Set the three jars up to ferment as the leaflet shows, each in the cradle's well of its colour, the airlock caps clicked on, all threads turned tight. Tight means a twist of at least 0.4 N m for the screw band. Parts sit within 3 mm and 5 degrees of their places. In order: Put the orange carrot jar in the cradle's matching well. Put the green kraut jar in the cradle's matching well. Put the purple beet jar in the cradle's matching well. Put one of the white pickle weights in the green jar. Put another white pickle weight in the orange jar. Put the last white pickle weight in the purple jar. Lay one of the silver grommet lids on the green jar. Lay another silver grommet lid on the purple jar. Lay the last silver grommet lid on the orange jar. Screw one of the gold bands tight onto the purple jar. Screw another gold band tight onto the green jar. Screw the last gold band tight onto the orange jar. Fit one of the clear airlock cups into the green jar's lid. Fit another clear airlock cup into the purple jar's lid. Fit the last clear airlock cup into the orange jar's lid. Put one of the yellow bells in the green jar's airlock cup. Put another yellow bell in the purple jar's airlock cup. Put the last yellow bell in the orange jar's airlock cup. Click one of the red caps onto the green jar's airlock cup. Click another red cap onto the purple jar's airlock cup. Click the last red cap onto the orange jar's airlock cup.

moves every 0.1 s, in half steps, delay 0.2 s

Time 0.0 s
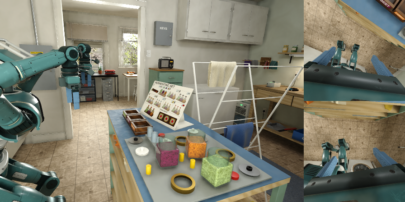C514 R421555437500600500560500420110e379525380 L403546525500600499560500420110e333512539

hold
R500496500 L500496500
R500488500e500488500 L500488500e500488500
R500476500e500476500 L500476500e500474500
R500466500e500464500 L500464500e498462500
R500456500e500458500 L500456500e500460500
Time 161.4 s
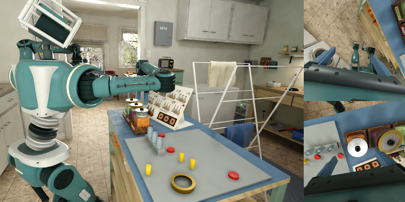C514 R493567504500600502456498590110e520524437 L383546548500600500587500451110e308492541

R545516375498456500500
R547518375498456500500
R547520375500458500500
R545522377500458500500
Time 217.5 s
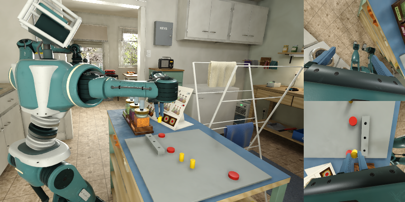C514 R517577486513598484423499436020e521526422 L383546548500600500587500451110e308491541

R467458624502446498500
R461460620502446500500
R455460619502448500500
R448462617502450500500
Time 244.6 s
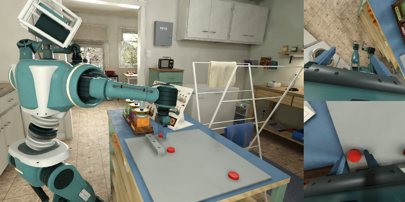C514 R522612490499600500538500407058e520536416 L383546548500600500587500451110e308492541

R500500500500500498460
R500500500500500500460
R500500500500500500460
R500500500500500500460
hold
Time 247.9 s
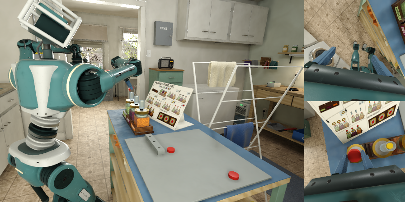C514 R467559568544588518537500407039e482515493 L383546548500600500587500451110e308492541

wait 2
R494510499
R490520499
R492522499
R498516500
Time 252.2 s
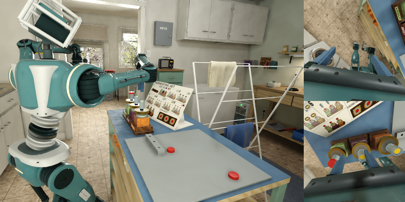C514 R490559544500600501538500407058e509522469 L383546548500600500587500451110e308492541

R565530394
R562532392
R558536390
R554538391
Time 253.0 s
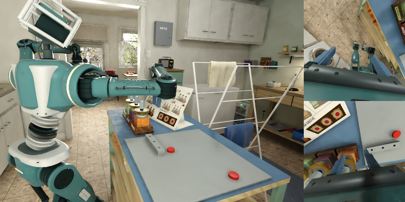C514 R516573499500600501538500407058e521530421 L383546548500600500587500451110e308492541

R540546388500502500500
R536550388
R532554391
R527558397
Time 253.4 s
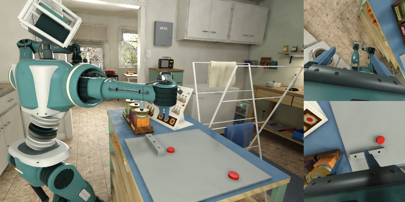C514 R524581478500600501537500407058e517531402 L383546548500600500587500451110e308492541

R522560406
R515560426e469494451
R509558447e481502472
R505550471
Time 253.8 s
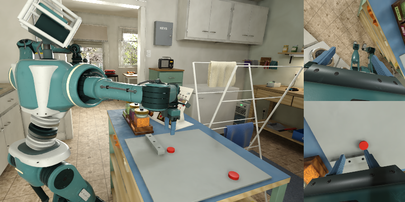C514 R530593457500600501537501407058e508528384 L383546548500600500587500451110e308492541

R503538490
R502520498
R500506500
hold
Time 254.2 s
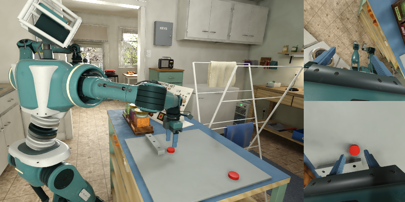C514 R532605449500600500537501407058e506528381 L383546548500600500587500451110e308492541

hold
hold
R500514500
R498528500
R500530500
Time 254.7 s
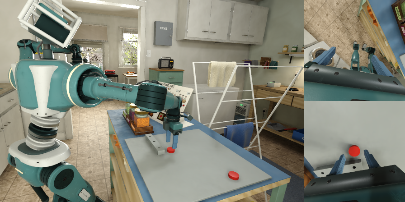C514 R532605449500600501537501407058e506528381 L383546548500600500587500451110e308492541

R500526500
R500520498
R500514500
R500508502
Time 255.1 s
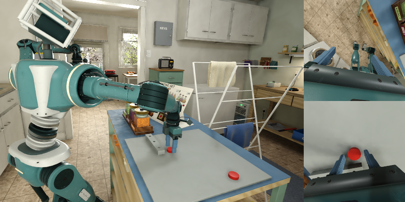C514 R532611449499600500537500407058e507529382 L383546548500600500587500451110e308492541

R500504500
hold
hold
R500500500500500500460
R500500500500500500460
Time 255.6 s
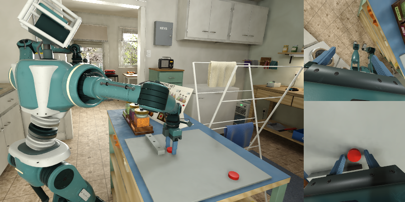C514 R532613449500600501537501407058e507529383 L383546548500600500587500451110e308492541

R500500500500500500460
R500500500500500500460
R500500500500500500460
hold
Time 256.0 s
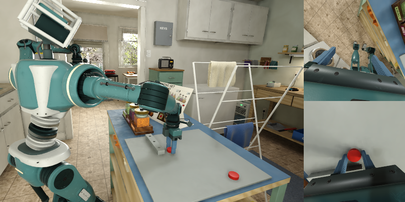C514 R532613449500600501537501407039e507529383 L383546548500600500587500451110e308492541

R500486502
R501466506500500498500
R502444522502500496500
R504432544501500494500
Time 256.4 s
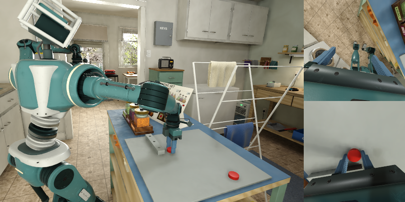C514 R532611450500600500537501407039e507529382 L383546548500600500587500451110e308492541

R502426570503500492500
R500426590503500490500
R496428605503500490500
R488434612505500488500
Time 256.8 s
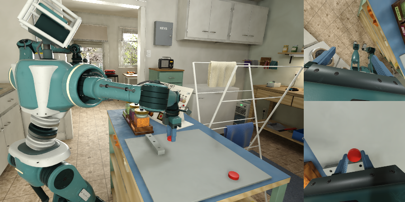C514 R532598458504600502537500407039e509529385 L383546548500600500587500451110e308492541

R480440612507500485500
R472442613507500485500e533498595
R464444612505498486500e527494602
R456448610505498486500e522490606
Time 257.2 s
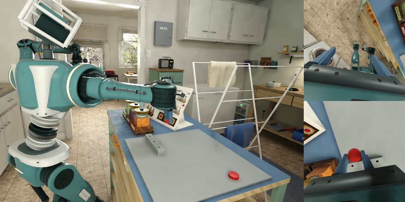C514 R530584481514599506537500407039e517531402 L383546548500600500587500451110e308492541

R448452607507500485500e510488606
R441452604507500483500
R433452599507500483500
R424454593507500485500
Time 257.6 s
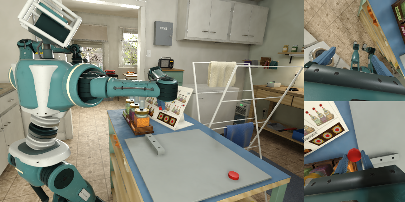C514 R520572504524597510537500407039e521529425 L383546548500600500587500451110e308492541

R418458588505500486500
R409462583505500488500e464464610
R408468573505500488500e457448596
R411474560505500489500e453442581
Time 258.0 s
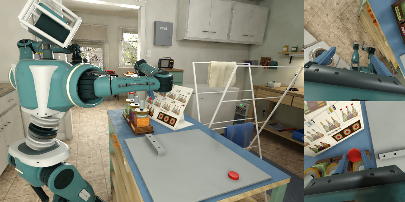C514 R504563524535593514537500407039e518525449 L383546548500600500587500451110e308492541

R420482547505498491500e455448562
R435490534504498496500e460454546
R456504520502500496500e473474531
R477516510
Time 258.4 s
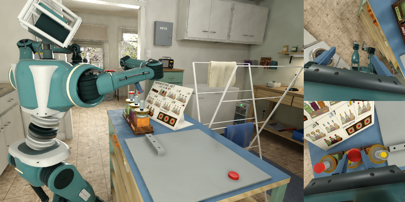C514 R485557537542589517537500407039e508514467 L383546548500600500587500451110e308492541

R490520503
hold
hold
hold
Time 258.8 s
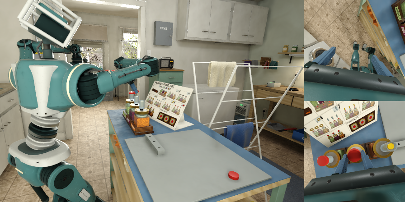C514 R479559540544588517537500407039e504511472 L383546548500600500587500451110e308492541

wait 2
R496512498
R490522499
R492522501
R498516500
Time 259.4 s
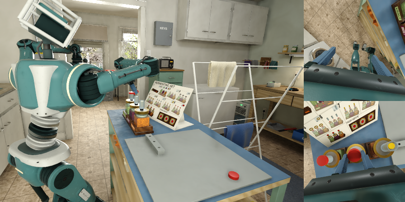C514 R479560539544588518537500407039e504512472 L383546548500600500587500451110e308492541

R504510502
R508504503500500502500
R510502503497500508500
R508502503493500517500
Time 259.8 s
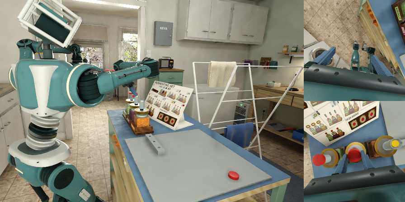C514 R478564540543588518537500407039e504514473 L383546548500600500587500451110e308492541

R506504501490500525500
R504504502489500533500
R502504502487500535500
R502504502487500535500
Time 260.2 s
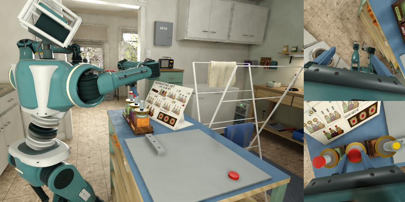C514 R479564540533593513537500407039e506515471 L383546548500600500587500451110e308492541

R500508500489500533500
R500508498489500531500
R498506498492500521500
R498506500
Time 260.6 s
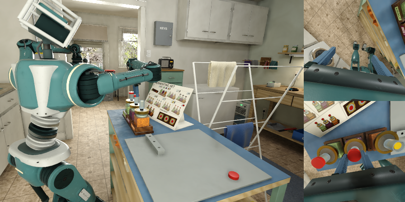C514 R480566540506600503537501407039e508520470 L383546548500600500587500451110e308492541

hold
hold
hold
hold
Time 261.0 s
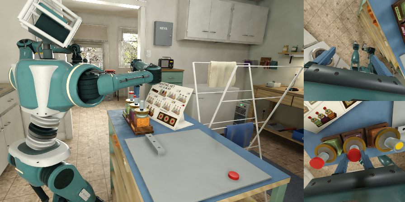C514 R480567540499600500537500407039e508521470 L383546548500600500587500451110e308492541

R498508498
R498514498
R498522498
R500526498
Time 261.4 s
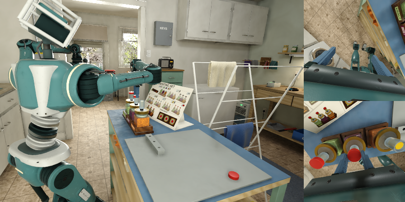C514 R479567540500600501537501407039e508521470 L383546548500600500587500451110e308492541

R500528498
hold
hold
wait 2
R500514498498500500519
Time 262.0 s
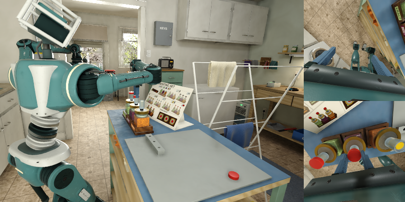C514 R479567540500600501537501407039e508521470 L383546547500600500587500451110e308492541

R500502498
R500490502
R500484500
R500474498
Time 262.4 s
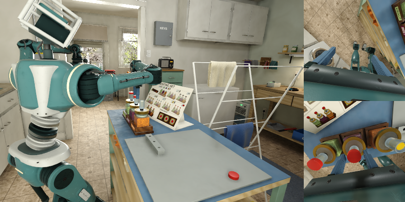C514 R479567540500600500537500407058e508521470 L383546548500600500587500451110e308492541

R505460493
R520456476500502500500
R536464453500504500500
R556478429500508500500
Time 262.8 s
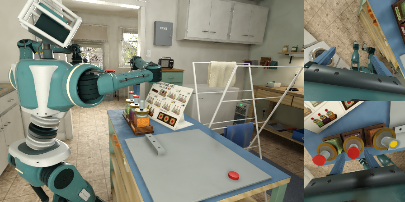C514 R480561539500600501537500407058e508519469 L383546548500600500587500451110e308492541

R568490413502510498500
R578502405502512496500
R579508398500514496500
R581514396500514496500e524512387
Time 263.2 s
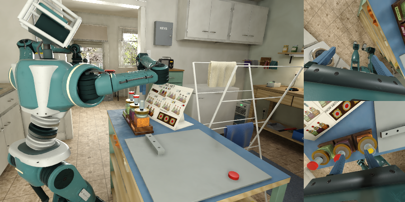C514 R495557521502600502530501405058e517519449 L383546548500600500587500451110e308492541

R581518398500514496500e516516384
R581520398500514496500e506518387
R581522398500514496500
R579524398500516496500
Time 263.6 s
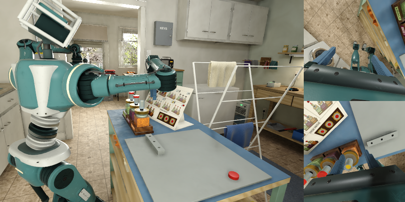C514 R513561499506600502520501402058e521522425 L383546548500600500587500451110e308492541

R579526398500516496500
R579528398500516496500
R581528398499516494500
R581528398497518494500
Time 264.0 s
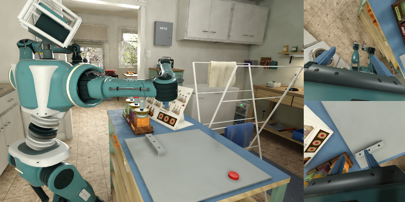C514 R530566478508600502508501400058e517527403 L383546548500600500587500451110e308492541

R579530398497518494500
R579532400499516494500
R579532398499516494500
R579534398499516494500e472512456 Le500500500
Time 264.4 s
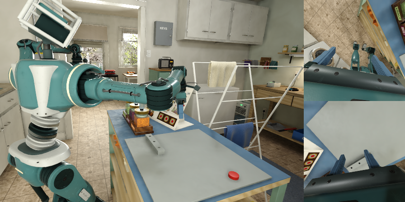C514 R547572457512599500496500400058e510530388 L383546548500600500587500451110e308492541

R577536401500516496500
R577538403500516496500
R577540401497514494500
R577544401497514494500
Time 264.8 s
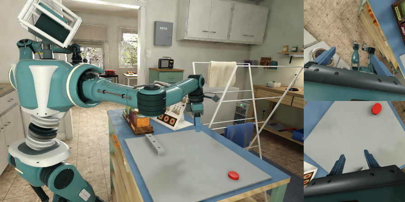C514 R565580436515599498484501401058e505531380 L383546548500600500587500451110e308492541

R575548403497514494500
R572550409499512494500
R567554418499512494500
R554556433500510496500
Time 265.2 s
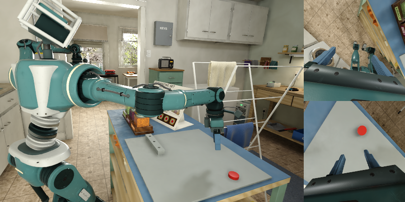C514 R581590415518598496475500403058e505531380 L383546548500600500587500451110e308492541

R540556452498508496500
R522548476
R509538493
R502520500
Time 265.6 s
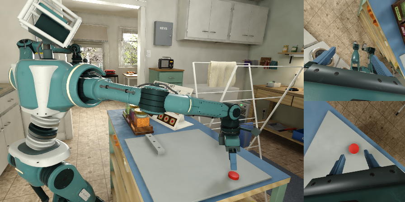C514 R589601404519598494469500405058e508531384 L383546548500600500587500451110e308492541

hold
hold
R500500502
hold
hold
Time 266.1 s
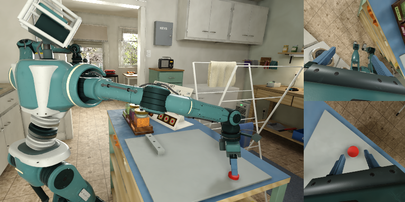C514 R590604404519598494469500405058e509531386 L383546548500600500587500451110e308492541

hold
R504514502
R508526503
R508530503
R504526502500500498500
R502520502
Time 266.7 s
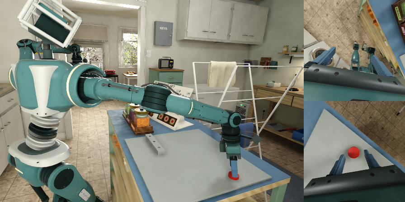C514 R591608405519598494469500405058e511532389 L383546548500600500587500451110e308492541

R502514502
R502508500
hold
hold
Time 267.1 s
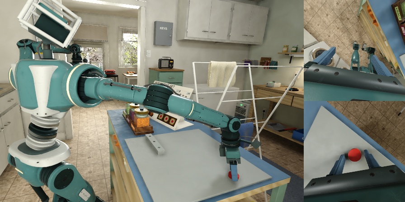C514 R591612405520598494469500405058e512532390 L383546548500600500587500451110e308492541

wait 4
R500498500
hold
hold
hold
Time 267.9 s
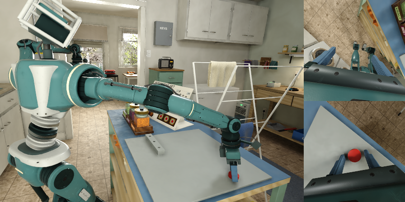C514 R591612405520598494469500405058e512532390 L383546548500600500587500451110e308492541

R500500500500500500460
R500500500500500500460
R500500500500500500460
R500500500500500500460
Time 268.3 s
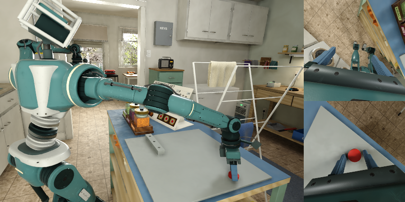C514 R591612405520598494469500405047e512532390 L383546548500600500587500451110e308492541

R500500500500500500490
R500500500500500500490
R498494504500500500490
R493482513
R485470530500498500500
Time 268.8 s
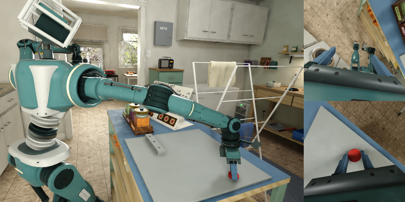C514 R591612405520598494469500405039e512532390 L383546548500600500587500451110e308492541

R476462548500496498500e484500475
R466454567497492494500e481502472
R455446582497488492500e480504474
R446442593497486492500
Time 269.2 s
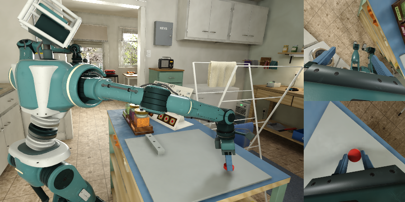C514 R588605412522597494471500404039e509531386 L383546548500600500587500451110e308492541

R441442598499484492500
R437442598497482490500
R433444599497482490500
R431446599499482488500
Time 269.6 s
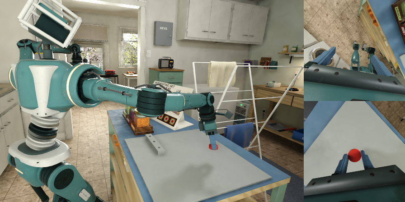C514 R574590434531595495484500401039e506531381 L383546548500600500587500451110e308492541

R429448599499482488500
R424450595499480488500
R422452595499480488500
R418452594501480488500
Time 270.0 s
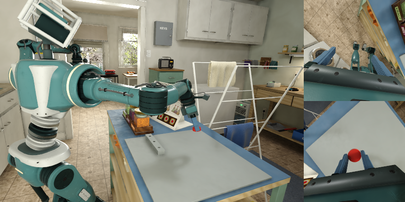C514 R558579455540592499497500400039e508531384 L383546548500600500587500451110e308492541

R416454594501482488500
R414458590501482488500
R410460589501480488500e533486573 Le500500500
R408462589501480488500e530478586
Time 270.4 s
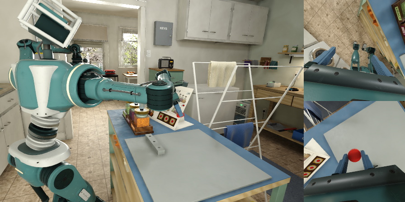C514 R540569474549587506511500401039e514530395 L383546548500600500587500451110e308492541

R406462587503482488500
R401468583503482490500
R397470580503484490500
R398474576501484490500e505468620
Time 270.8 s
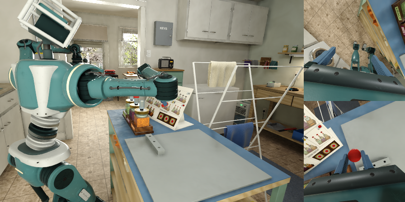C514 R519561492555582514525501403039e520525415 L383546548500600500587500451110e308492541

R400480571503486490500e491452619
R411486558503488492500e481440600
R426490545502490496500e475440579
R448500529502494498500e477452552
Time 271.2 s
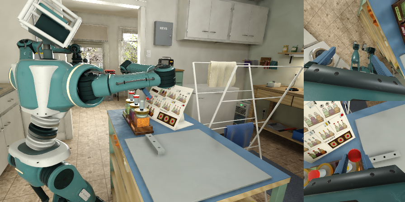C514 R498557506559577522534500406039e519515440 L383546548500600500587500451110e308492541

R471512517e485470530
R489514507500498500500
R496508502
hold
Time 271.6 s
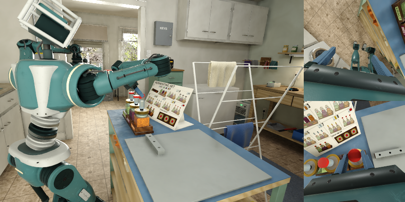C514 R491558510560577524537500407039e515508448 L383546548500600500587500451110e308492541

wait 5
R500502500
hold
hold
hold
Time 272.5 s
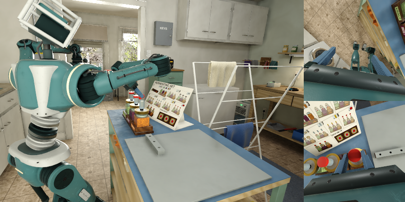C514 R491559510559577524537500407039e515509448 L383546548500600500587500451110e308492541

R494510499e495490507
R488520499e491482511
R492522501e493492511
R498516500e498500504
